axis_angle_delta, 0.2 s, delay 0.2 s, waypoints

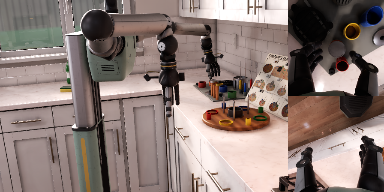R 338 -357 194, 0 0 -100, 0 100 0, 126, tips 0 -75 145, 23 74 147, 0 74 147, -23 74 147. L 543 698 87, 19 -7 -98, -41 -91 -1, 73, tips 0 46 145, 23 -44 146, 0 -44 147, -23 -44 147. Base. Camera 448 -1605 573, -16 95 -26, 99 15 -7

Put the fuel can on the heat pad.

right position: 0.0 0.0 -0.1; rotation: 0.89 -0.45 -0.09 0.1; thumb: 0.0 0.0 0.0; index: 0.0 0.0 0.0; middle: 0.0 0.0 0.0; ring: 0.0 0.0 0.0
left position: 0.1 0.1 0.0; rotation: 0.96 -0.28 -0.07 0.3; gripper: 7.3; thumb: 0.0 -0.1 0.0; index: 0.0 0.1 0.0; middle: 0.0 0.0 0.0; ring: 0.0 0.0 0.0
base: 0.0 0.0 0.0
